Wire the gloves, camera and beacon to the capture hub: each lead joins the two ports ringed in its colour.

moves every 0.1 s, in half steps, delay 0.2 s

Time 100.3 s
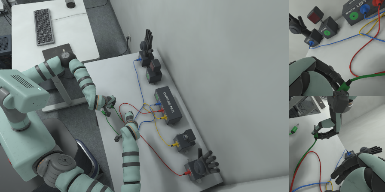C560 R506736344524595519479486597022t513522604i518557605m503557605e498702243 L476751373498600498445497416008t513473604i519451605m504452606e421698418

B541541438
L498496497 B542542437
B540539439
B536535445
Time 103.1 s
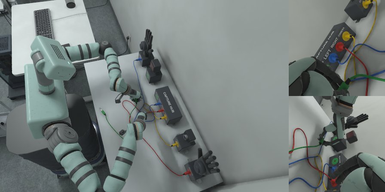C560 R521736343528595509514486598022t513522604i518557605m503557605e478702250 L512752385508599507401508509008t515472604i517450605m504452605e458716455

L523506512503556501500
L523508512500556504500
L523506512501556506500t499482493i500513495
L523508512501558506500
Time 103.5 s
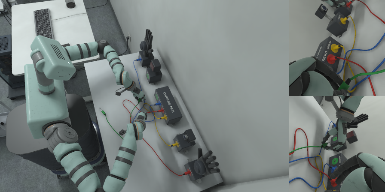C560 R521736343528595509514486598022t513522604i518557605m503557605e478702250 L518754387511599505414507550008t515472604i517450606m504452605e454719460

L522508510501558506500
L522508510501554506500
L523508512501552506500
L525512511502542503500
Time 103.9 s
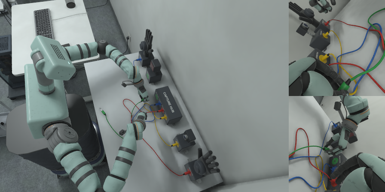C560 R521736343528595509514487598022t513522604i518557605m503557605e478702250 L524756389507600502442502582008t514472604i518450605m504452605e456720457

L525514511501528502500
L518512510500514500500
L510506506
L504502502502502499500
